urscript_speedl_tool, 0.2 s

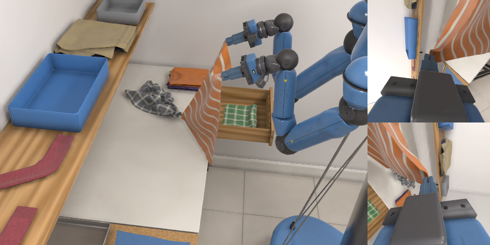R 198 843 1617, -91 40 6, -40 -91 2, 2. L 164 844 1358, -90 41 18, 40 91 -8, 2. Base. Camera 2083, 1 62 79, 100 -2 0

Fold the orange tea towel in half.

speedl(in_tool([-0.006, 0.002, 0.001, 0.00, 0.00, 0.00]), a=5) # right
rq_move(255) # right
speedl(in_tool([0.003, -0.002, 0.001, 0.00, 0.00, 0.00]), a=5) # left
rq_move(255) # left
set_base([0.000, 0.000, 0.00])
